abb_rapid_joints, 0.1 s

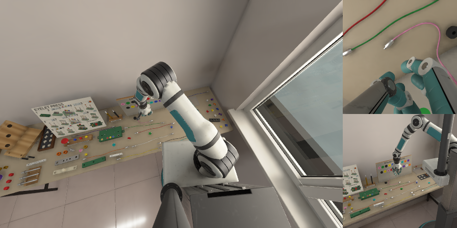R joints -40 55 95 -6 26 35, 503 356 126, 9 1 -100, 98 18 9, 38, tips 0 28 100, 15 -5 147, 16 21 147, -16 21 147, -15 -5 147. Torso joints 869. Base. Camera 8 184 997, 48 -4 -88, -8 -100 0
MoveAbsJ [-39.9,54.7,95.2,-6.4,25.9,35.2], vmax, fine, tool0;
g_MoveTo 37.6;
Set_thumb [0.0,27.9,100.4];
Set_index [15.4,-4.7,146.7];
Set_middle [15.6,20.9,146.5];
Set_ring [-15.8,21.1,147.1];
Set_little [-15.1,-5.1,146.7];
Set_torso [868.7];
Set_base [0.0,0.0,0.0];

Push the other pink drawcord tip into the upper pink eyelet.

MoveAbsJ [-38.2,56.0,93.1,0.0,30.9,27.8], vmax, fine, tool0;
g_MoveTo 37.7;
Set_thumb [0.0,27.9,100.8];
Set_index [15.2,-4.7,146.7];
Set_middle [15.7,21.2,146.7];
Set_ring [-16.0,21.1,147.1];
Set_little [-15.0,-5.1,146.7];
